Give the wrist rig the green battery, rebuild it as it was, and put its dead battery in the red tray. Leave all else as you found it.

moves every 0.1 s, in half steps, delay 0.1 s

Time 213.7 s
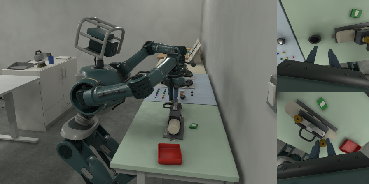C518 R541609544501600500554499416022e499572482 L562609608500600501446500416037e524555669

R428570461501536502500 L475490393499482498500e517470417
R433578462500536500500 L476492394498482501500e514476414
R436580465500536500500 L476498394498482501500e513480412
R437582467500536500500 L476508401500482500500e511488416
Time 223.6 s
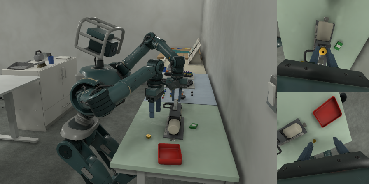C518 R518610505500600500458500409068e466577455 L553618572500600500597500474024e522541637

hold
L500496500
L500494500
hold
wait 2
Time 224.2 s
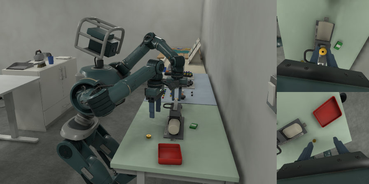C518 R518610505500600500458500409068e466577455 L553617572500600500597500474024e522541637

R511496519500514500500e519484513 L500478500
R523494540500528500500e536474523 L499456506500502500500
R531492554500536500500 L494456529500510500500
R532490556500538500500 L487476554500522500500
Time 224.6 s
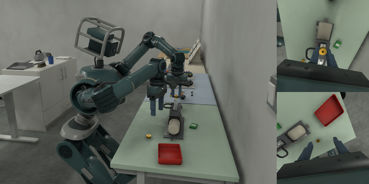C518 R521610510500600500447500415068e470575457 L553612573500600500596500473024e521540638

R534490557500540500500 L482508574500530500500e497510581
R534490557500540500500 L478538587500534500500e506528594
R532492556502538499500 L476554591501536502500e507538599
R531492557502538499500 L476556591501538502500e507552599
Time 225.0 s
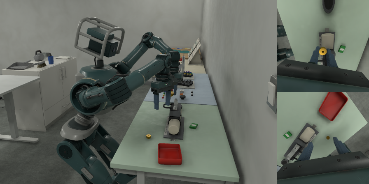C518 R528608522499600499424499435068e481569465 L549615589500600499588500452024e520542654

R531490557502540499500 L476556591502538499500e501560598
R532490556500540500500 L478558590502538499500e497570598
R532492556500538500500 L478560587501538502500e493582596
R532492556502538499500 L478562587501536502500e482586592
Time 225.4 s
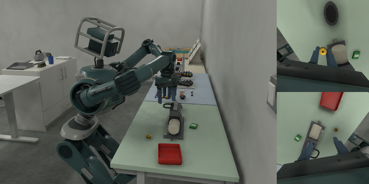C518 R535606534499600500409499460068e489564475 L544627608500600500570500429024e520554675

R532490556502538499500 L479566581500534500500e474586580
R532490556500538500500 L480570571500532500500e470584571
R532492556500540500500 L486572549502522499500e483574544
R531492557502540499500 L494568526502510499500e495552521
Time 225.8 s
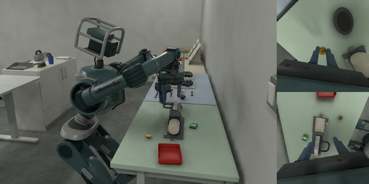C518 R542604546499600500401499487068e497561486 L539642625500600499551500414024e515573693

R531496554500538497500 L499552508
R530508552499536498500 L500534503
R523544540500528500500 L500516500500500500500
R515580524502516499500
